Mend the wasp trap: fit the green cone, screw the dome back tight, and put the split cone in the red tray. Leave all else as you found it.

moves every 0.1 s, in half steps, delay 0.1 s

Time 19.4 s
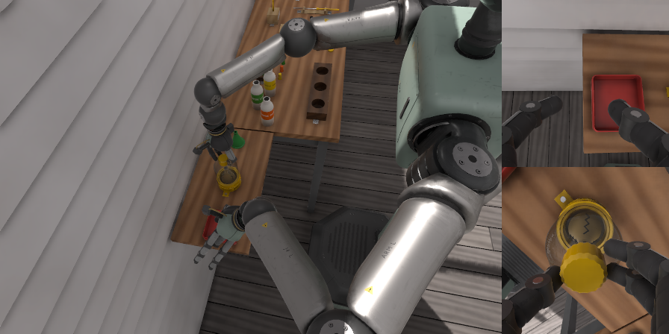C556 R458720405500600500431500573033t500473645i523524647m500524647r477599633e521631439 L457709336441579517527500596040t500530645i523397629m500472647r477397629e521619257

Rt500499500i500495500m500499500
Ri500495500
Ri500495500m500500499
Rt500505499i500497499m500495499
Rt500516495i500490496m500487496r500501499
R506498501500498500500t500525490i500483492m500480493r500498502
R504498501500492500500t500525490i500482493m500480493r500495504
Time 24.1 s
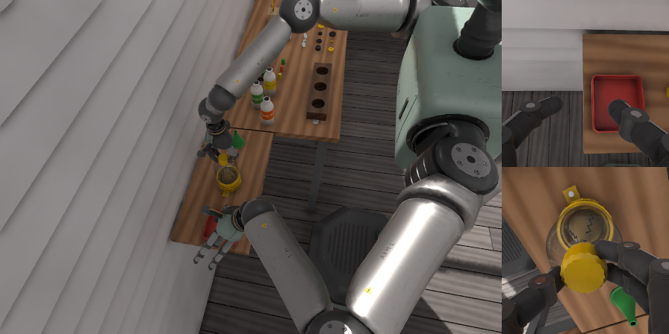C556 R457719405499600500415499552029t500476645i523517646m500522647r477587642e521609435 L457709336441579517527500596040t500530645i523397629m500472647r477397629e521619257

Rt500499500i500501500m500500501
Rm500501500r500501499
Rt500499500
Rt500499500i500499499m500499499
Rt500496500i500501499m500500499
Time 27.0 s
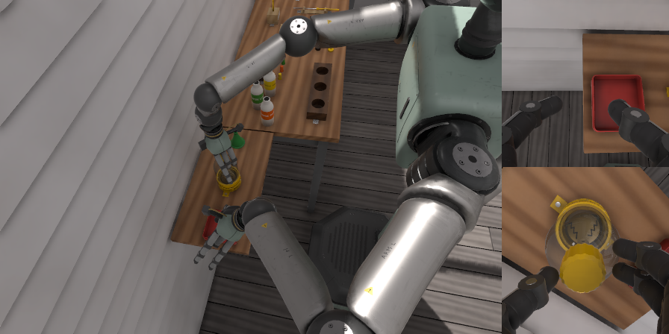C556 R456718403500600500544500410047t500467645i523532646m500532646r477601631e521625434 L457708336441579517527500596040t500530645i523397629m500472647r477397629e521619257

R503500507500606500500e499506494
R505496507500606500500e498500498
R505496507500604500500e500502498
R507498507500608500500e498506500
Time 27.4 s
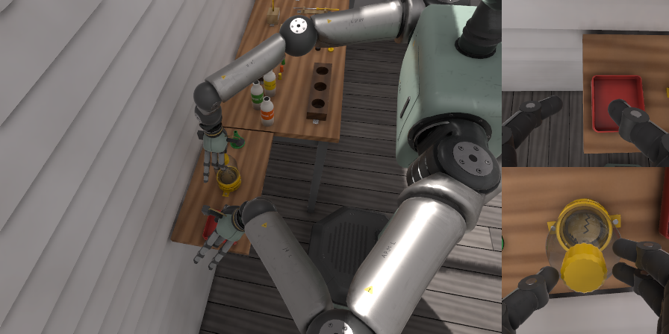C556 R455719404500600500468500405047t500467645i523532646m500532646r477601631e521625434 L457709336441579517527500596040t500530645i523397629m500472647r477397629e521618257

R508498509500608500500e498502502
R509498506500608498500e500500498
R509498504500606500500e500504500
R511498504500608500500e499506504
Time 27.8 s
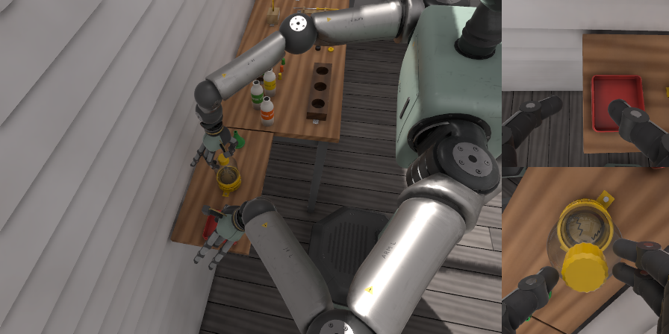C556 R456718405500600500409500458047t500467645i523532646m500532646r477601631e520625436 L457709336441579517527500596040t500530645i523397629m500472647r477397629e521619257

R511498504500606500500e501502504
R509498504500606500500e498504500
R508498500500602500500
R508498500500588500500
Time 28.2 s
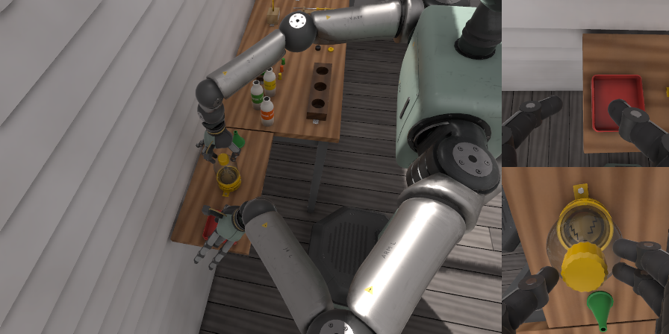C556 R457718405500600500406500534047t500467645i523532646m500532646r477601631e520626438 L457709336441579517527500596040t500530645i523397629m500472647r477397629e521619257

R508498500500564500500
R506498501500534500500
hold
hold
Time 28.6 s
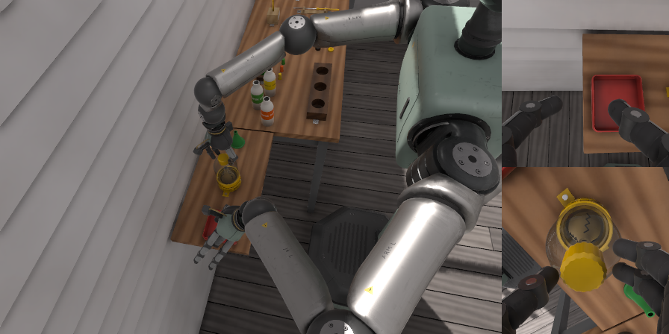C556 R458718405500600500427500568047t500467645i523532646m500532646r477601631e521628439 L457709336441579517527500596040t500530645i523397629m500472647r477397629e521619257

R507498503500500500500
hold
R505500503t500503500i500497500m500497500r500502498
R503502504t500505500i500496500m500495500
R504502501i500496500
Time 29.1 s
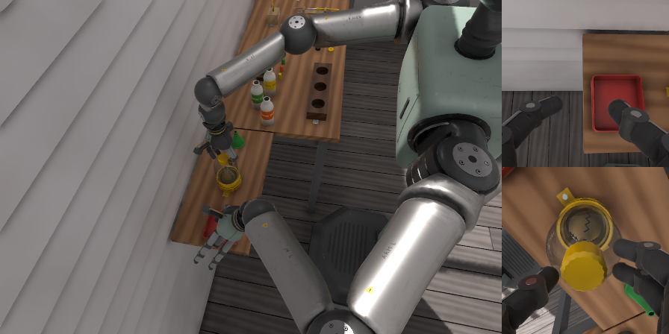C556 R458719405500600500427500568047t500467645i523532646m500531646r477601631e521628439 L457709336441579517527500596040t500530645i523397629m500472647r477397629e521619257

R504500501t500505500i500496500m500495500
Rt500505500i500496500m500495500
Rt500505500i500496500m500495500
Rt500499500i500496500m500495500
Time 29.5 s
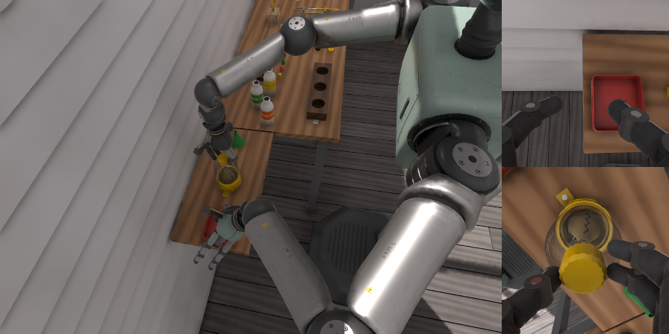C556 R458719405500600500427500568036t500472645i523527646m500526646r477600631e521629439 L457709336441579517527500596040t500530645i523397629m500472647r477397629e521619257

Rt500499500i500496501m500499500
Ri500496501m500501500
Ri500496501m500501500
Ri500495500
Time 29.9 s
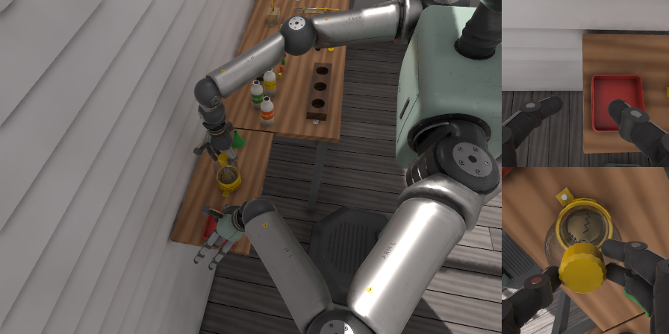C556 R458719405500600500427500568035t500471645i523522647m500524647r477600631e521629439 L457709336441579517527500596040t500530645i523397629m500472647r477397629e521619257

Ri500494500
Ri500494500
Rt500501500i500498500m500499500
R504498501498496500500t500509498i500494497m500493498r500501499
R504498501498488500500t500516495i500489495m500488496r500498502
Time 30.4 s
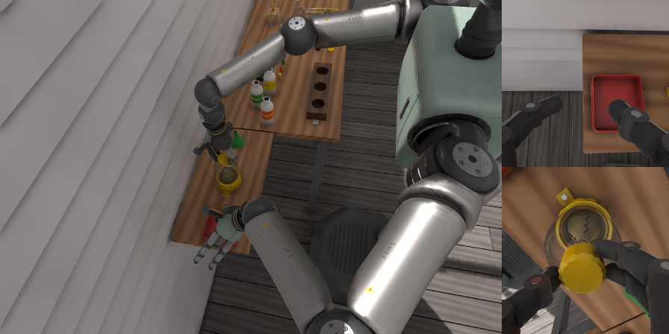C556 R458719405500600500427500568035t500471645i523518648m500525647r477600631e521629439 L457709336441579517527500596040t500530645i523397629m500472647r477397629e521619257

R505498503500472500500t500520493i500485493m500485495r500494505
R503498504500452500500m500487496r500493506
R502498502500430500500i500485494m500486496r500493505
R500496502500410500500r500494504
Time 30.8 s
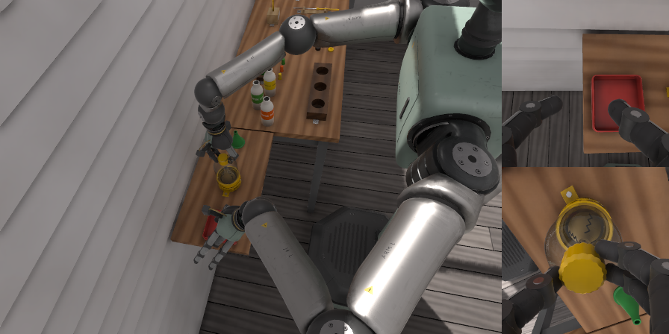C556 R457719405500600500414500551030t500474644i523517646m500522646r477596635e521628439 L457709336441579517527500596040t500530645i523397629m500472647r477397629e521619257

R500496500500398500500t500519493i500484494r500496503e500480480
R502496500500394500500t500522492i500482493m500483495r500494503 Le496500503
R502496500498392500500t500524490i500480492m500481493r500495503
R502498498498396500500t500525490i500479491m500480493r500497502
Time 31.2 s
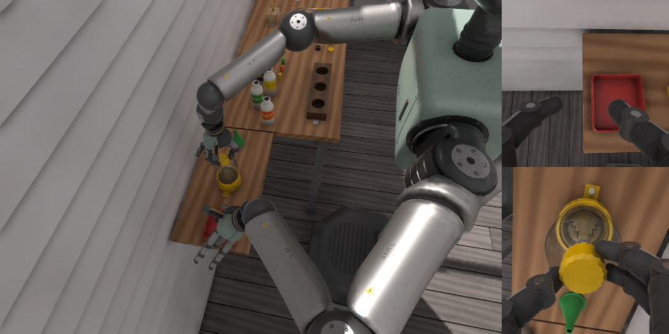C556 R456719405500600500402500481030t500475644i523517646m500522646r477589640e520623437 L457709336441579517528500596040t500530645i523397629m500472647r477397629e521619257

R504496497500394500500r500496502
R506496497500394500500e498496480
R505496495500396500500r500498501e499506482
R507496495500396500500r500498501e499508482
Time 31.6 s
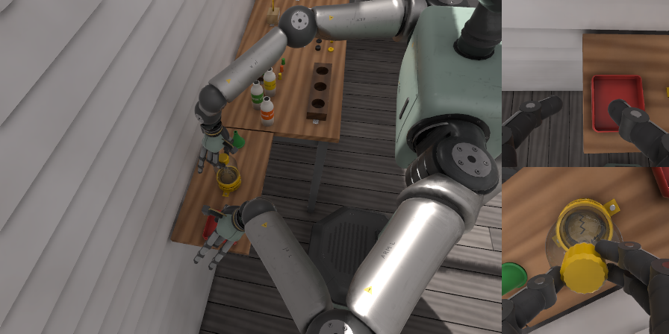C556 R455719404500600500445500417030t500475644i523517646m500522646r477583643e520620435 L457709336441579517527500596040t500530645i523397629m500472647r477397629e521619257

R509496496500396500500e499506482
R509496496500394500500e497506484
R511496496500392502500e500504492
R512496498500394502500e501502494
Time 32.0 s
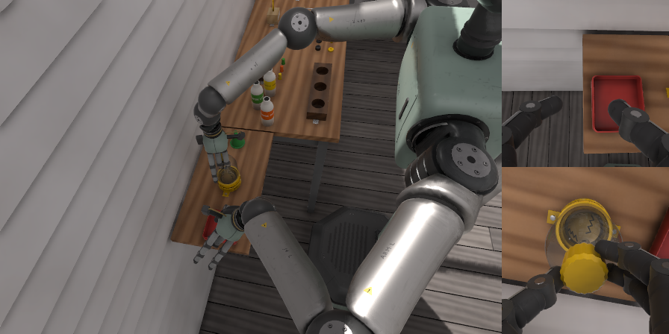C556 R455719403500600500520500402030t500475644i523517646m500522646r477582644e520620433 L457709336441579517527500596040t500530645i523397629m500472647r477397629e521619257

R512496500500394500500e498502492
R512496500500396500500e502506491
R513496502500394500500e497502496
R513496504498394500500e502498500
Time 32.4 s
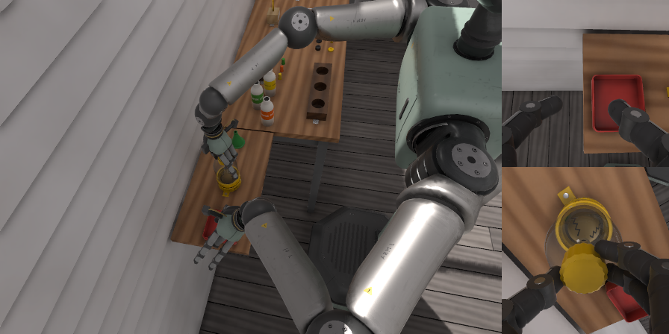C556 R456719402500600500584500445030t500475644i523517646m500522646r477582644e520619433 L457709336441579517527500596040t500530645i523397629m500472647r477397629e521619257

R513496504500396500500e498500500
R513496506500394502500e500502502 Le496502503
R512496508500396502500e501506504
R510496508498394500500e498498502
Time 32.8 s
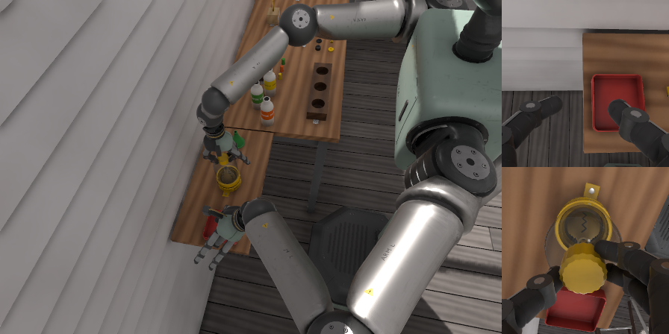C556 R457718402500600500598500521029t500475644i523517646m500522646r477582644e521618435 L457709336441579517528500596040t500530645i523397629m500472647r477397629e521620257

R508496509498396500500e498500500
R508496509500396502500e500504502
R506496509498396502500e502500502
R504496509498394500500e498500500
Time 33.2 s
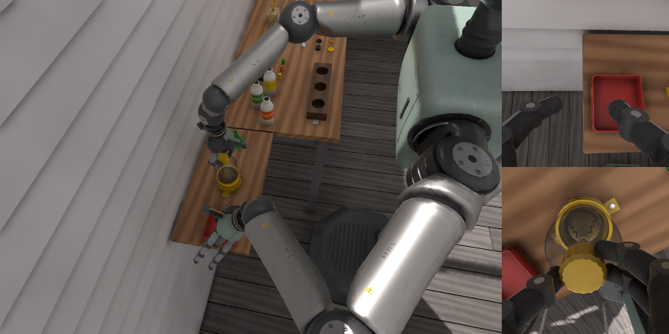C556 R458718403500600500553500585029t500474644i523517646m500522646r477582644e521617437 L457709336441579517527500596040t500530645i523397629m500472647r477397629e521619257

R502496508498394500500e497504496
R502496508498394502500e501496496
R501496506498394502500e501486494
R501494506498394500500
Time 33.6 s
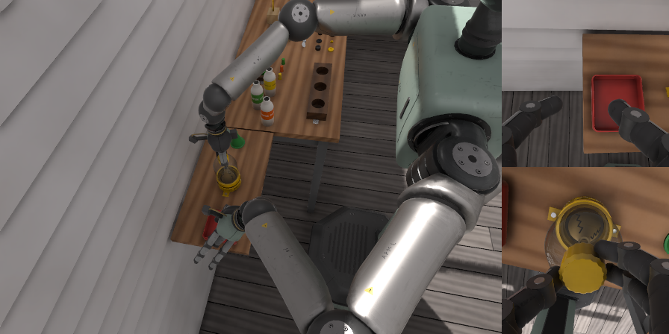C556 R458718404500600500486500599029t500475644i523517646m500522646r477582644e521616437 L457709336441579517527500596040t500530645i523397629m500472647r477397629e521619257

R501492504498406498500
R500492502498426500500
R502494502498454500500
R505496503500480500500
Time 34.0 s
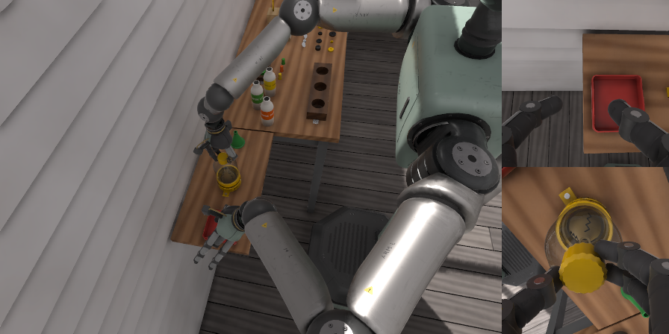C556 R457717405500600500420500560029t500475644i523517646m500522646r477582644e521611436 L457709336441579517527500596040t500530645i523397629m500472647r477397629e521619257

Rt500520493i500484495m500484495r500498501
Rt500518494i500486495m500486495
hold
R504486501i500486495
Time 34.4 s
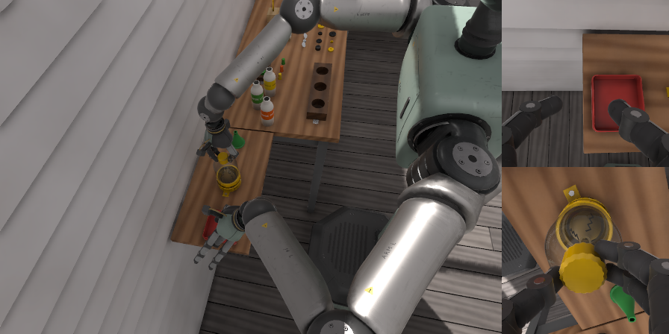C556 R457717405499600500415499552030t500474644i523517646m500522646r477581644e521610435 L457709336441579517527500596040t500530645i523397629m500472647r477397629e521619257

R504462501
R502438502 L505500513
R502420502 L509504537500502500500
R505414507t500520493i500484494m500483494 L510510563500504498500
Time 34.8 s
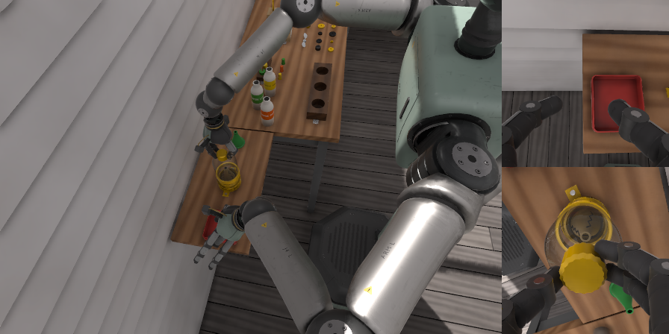C556 R457710405500600500415500553030t500474644i523517646m500522646r477580645e522605436 L457709336441579517527500596040t500530645i523397629m500472647r477397629e520619258

R510414519498504500500t500523491i500482493m500481493 L512516585498506498500
R517426537499510504500t500525490i500480492m500480492 L513520599498506498500e426500592
R531444565498516511500 L514520603500506498500e429500597
R540464582499520515500 L516520603500506498500
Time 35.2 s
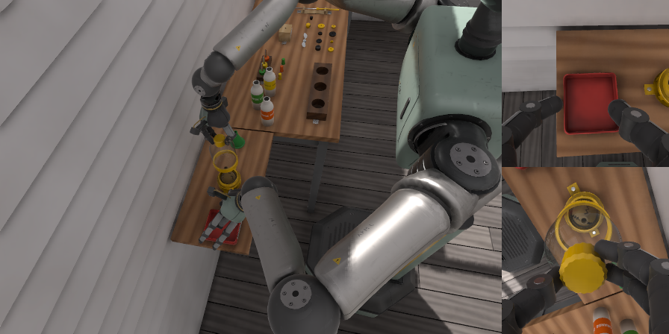C556 R459693409498600500417498556030t500475644i523517646m500522646r477580645e526592442 L459713353443580519531500595040t500530645i523397629m500472647r477397629e507619272

R546474591499522516500 L517518601500506498500
R546482589499522515500e545468595 L517518599500508498500
R546484589499524515500 L515518597500508498500
R544484591499524515500 L515520597499506496500
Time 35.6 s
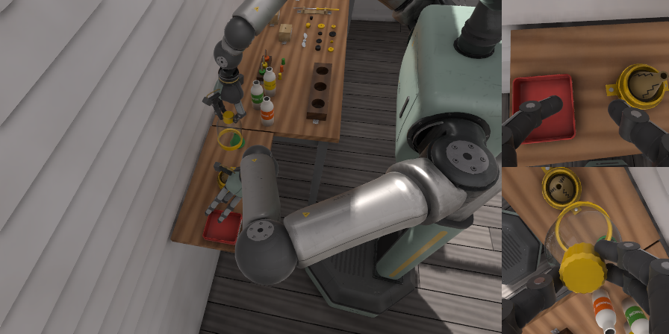C556 R467687428486599500427490568029t500475644i523517646m500522646r477580645e535582465 L462717375445581521536500593040t500530645i523397629m500472647r477397629e496621293

R544484591499524516500 L515520597500506498500
R544484591501524516500 L515518589498506498500
R544484591501524514500e563512586 L511512569498504498500
R544482589499524515500e568524589 L508506541500504500500
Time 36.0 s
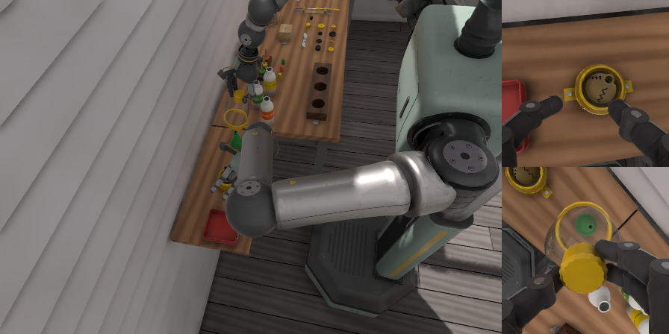C556 R475684448474597504443482580029t500475644i523517646m500522646r477580645e549578484 L464722395448582523540500592040t500530645i523397629m500472647r477397629e491625314

R543484587499524516500e572538590 L505502515
R541482588501524516500e578550589 L502498502
R542484590501524516500e580552576 Le500496502
R542484590501524516500e585552569
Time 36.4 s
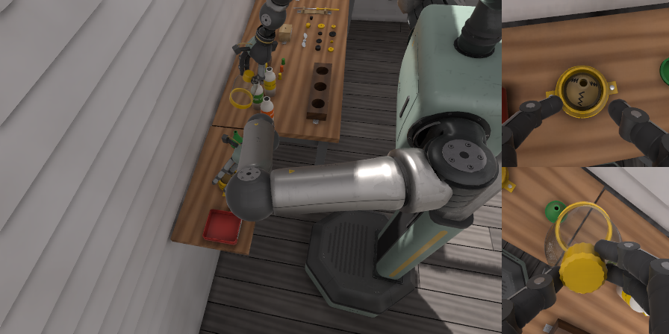C556 R484680468464593508460477589029t500475644i523517646m500522646r477580645e565586504 L465723401448582523542501591040t500530645i523397629m500472647r477397629e491627319

R541482588501524516500
R537486578500520512500
R528488562500516510500
R517492533502510508500
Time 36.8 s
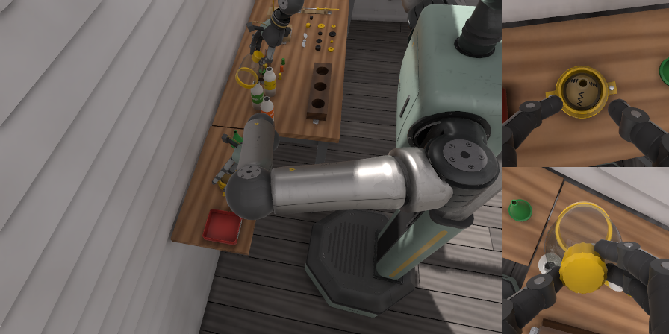C556 R492677488455588515479474594029t500475644i523517646m500522646r477580645e584596517 L465723401448582523542501591040t500530645i523397629m500472647r477397629e491626319

R508494511
R502496500500502500500
hold
hold
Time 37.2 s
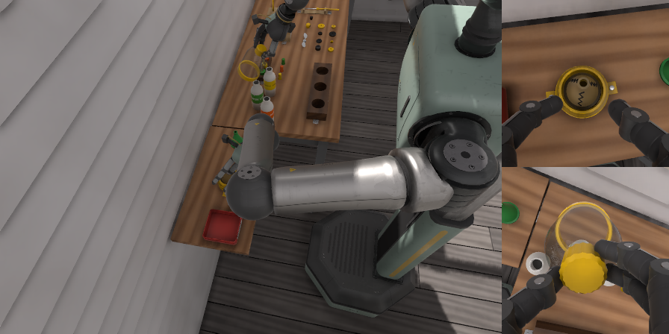C556 R494676493453587517484473595029t500475644i523517646m500522646r477580645e589598519 L465723401448582523542500591040t500530645i523397629m500472647r477397629e491626319

hold
hold
R501496494500500502500 L503498495
L501498494
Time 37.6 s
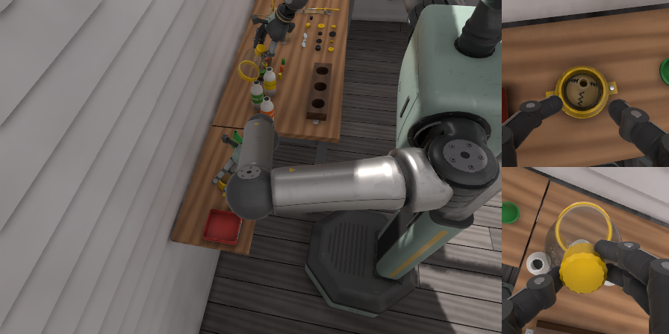C556 R494676493454587517484473595029t500475644i523517646m500522646r477580645e589598519 L465723401448582523542501591040t500530645i523397629m500472647r477397629e491626319

hold
hold
hold
L494516501t500499500m500502500
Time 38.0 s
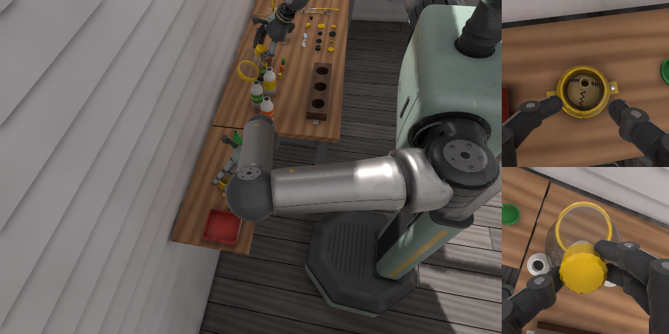C556 R494676493453587517484473595029t500475644i523517646m500522646r477580645e589598519 L465723401448582523542500591040t500530645i523397629m500472647r477397629e491626319

L485534505t500496500m500505500
L479544506
L477544508t500496500m500505500
L479538508t500496500m500504500
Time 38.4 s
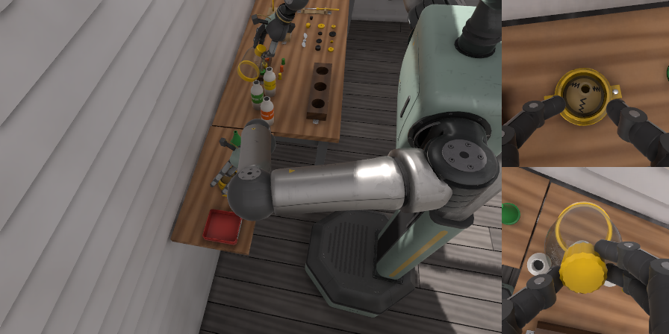C556 R494676493453587517484473595029t500475644i523517646m500522646r477580645e589598519 L462730402448582523542501591034t500527645i523397629m500475647r477397629e491630321

L485528505t500498500m500501500
L492514502t500494499i500502502m500510497r500502502
Lt500499500i500501500m500501500r500501500
Lt500499500m500502500
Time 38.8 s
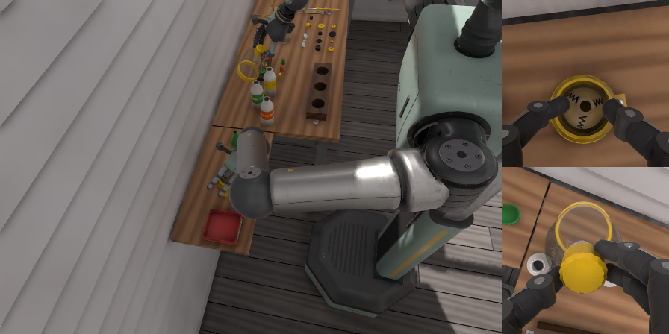C556 R494676493453587517484473595029t500475644i523517646m500522646r477580645e589598519 L458736404448582523542501591027t500524645i523397629m500479646r477397629e491634323

Lt500492498i500502502m500510497r500502502
Lt500500501i500498498m500498501r500498498
Lt500500501i500497498r500497498
Li500496496r500496496
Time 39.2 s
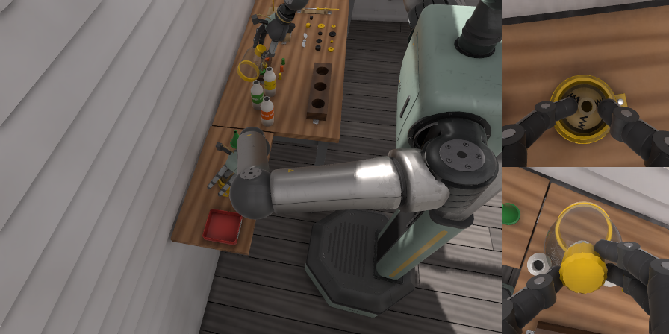C556 R494676493453587517484473595029t500475644i523517646m500522646r477580645e589598519 L458736404448582523542500591015t500519644i523401633m500487645r477401633e491634323

hold
Lt500501500i500498498r500498498
hold
hold
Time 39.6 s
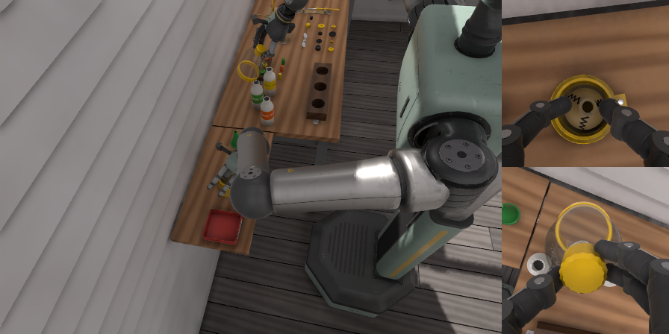C556 R494676493453587517484473595029t500475644i523517646m500522646r477580645e589598519 L458736404448582523542500591024t500522645i523397629m500480647r477397629e491634323

Lt500496500m500504500
L502498500t500495500m500505500
Lt500495500m500506500
L502498500t500495500m500506500
Lt500495500m500505500
Lt500498500m500503499
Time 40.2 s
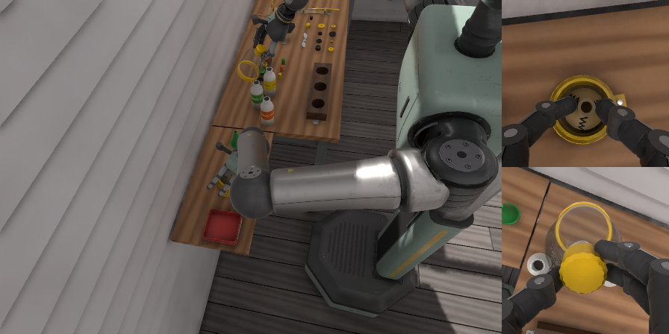C556 R494676493453587517484473595029t500475644i523517646m500522646r477580645e589598519 L458736404448582523542500591014t500517645i523397629m500486647r477397629e491634323

Lt500496498i500503503m500507497r500503503
Lt500494497i500506505m500510495r500506505
hold
L502494498t500493498i500506505m500510497r500506505
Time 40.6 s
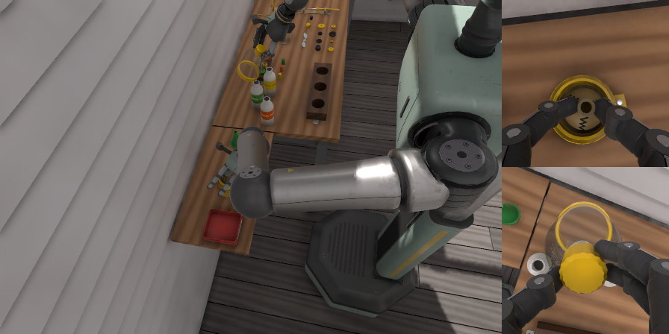C556 R494676493453587517484473595029t500475644i523517646m500522646r477580645e589598519 L458736404448582523542500591011t500516645i523399631m500487646r477399631e491634323

L502472498i500506505r500506505
L497452493500498500500i500507505r500507505
L479454467500494500500i500507505m500510496r500507505
L460466439500492500500
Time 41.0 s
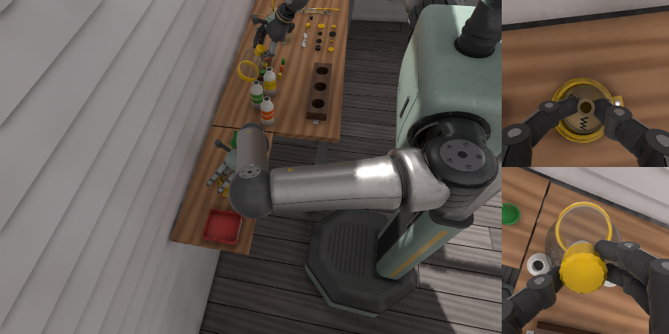C556 R494676493453587517484473595029t500475644i523517646m500522646r477580645e589598519 L458731404448582523541501591010t500515645i523407637m500488647r477407637e491631322

L446484419500490500500i500505503r500505503
L440498412502488500500
L440506408502486502500
L440504410500486502500i500504502r500504502
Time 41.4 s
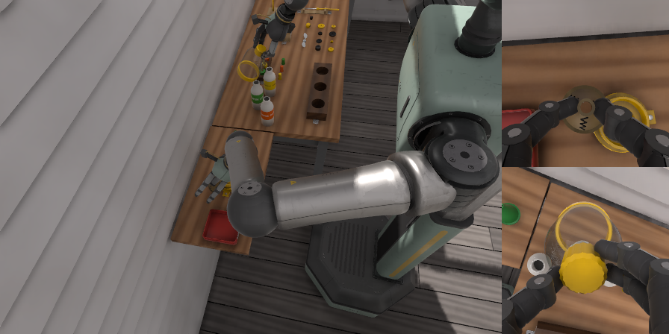C556 R494676492453587517484473595029t500475644i523517646m500522646r477580645e589598519 L447727388447582519534500594010t500515645i523413641m500488647r477413641e492627310

L438504410500486502500
L438504412500488502500
L445514417500488500500i500503502r500503502
L451526426500490500500
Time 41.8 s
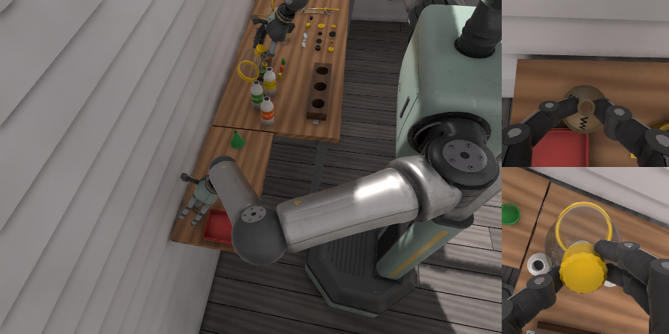C556 R494676493453587517484473595029t500475644i523517646m500522646r477580645e589598519 L434729369444582514525500597010t500515645i523417643m500488647r477417643e494627298

L471546455500494502500
L490558481
L502552498i500499499r500499499e495526525
L502534502e496518521
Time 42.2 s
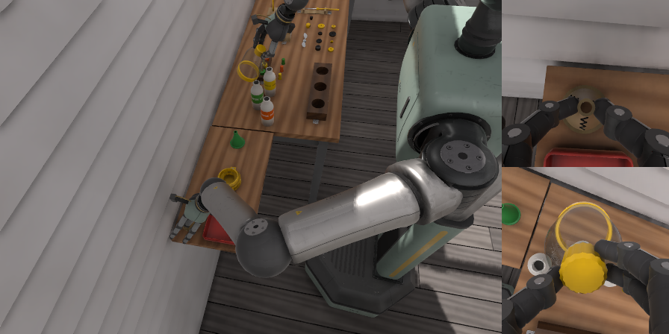C556 R494676492453587517484473595029t500475644i523517646m500522646r477580645e589598519 L426738359443582512520500598010t500515645i523419644m500488647r477419644e495632296

L502514502
Li500501500r500501500
L504500497
Li500503501r500503501
